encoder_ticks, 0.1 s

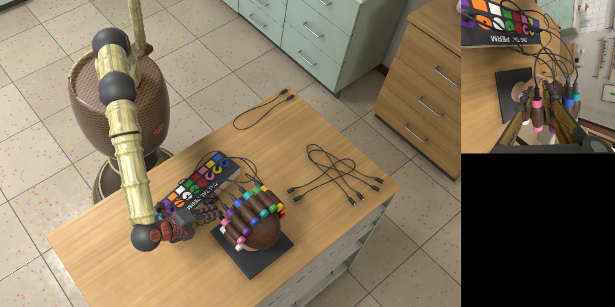R joints 40 47 22 51 48 91 -39, 683 -277 1047, 21 80 -57, 14 55 82, 21. Torso joints 257. Base. Camera 1104 -831 2437, -30 46 -83, 82 58 2
2505,2586,2293,2629,2598,3082,1605,21,257,0,0,2048

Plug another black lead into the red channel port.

2506,2491,2309,2690,2571,3076,1581,21,257,0,0,2048
